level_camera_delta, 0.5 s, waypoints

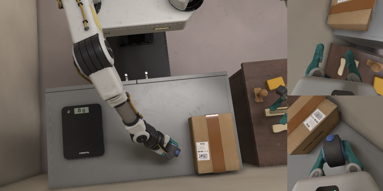R 102 1024 -31, 62 71 -33, -47 0 -88, 31. L 464 917 94, -36 67 -65, -7 67 74, 55. Camera 1129, 0 99 17, 100 0 0

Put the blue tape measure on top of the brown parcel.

R532460507500500500492 L500500500500500500500
